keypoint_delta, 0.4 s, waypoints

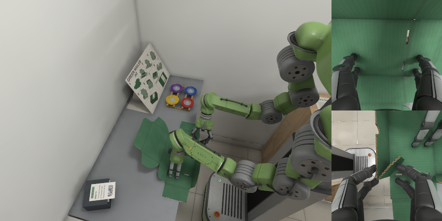R 192 976 593, -11 91 -40, -96 0 26, 41, tips 18 -27 147, 18 29 147, -18 28 147, -18 -28 146. L 52 1001 464, -1 100 0, -26 0 -97, 126, tips 19 74 146, 18 -74 146, -18 -74 147, -18 74 147. Base. Camera 1016, -1 77 64, 100 1 0

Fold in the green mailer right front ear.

R513509477496501501505501498t500501500i500500500m500500499r500500500 L503512498502500508500500492t499494502i500512504m500503501r500497501 B500500500
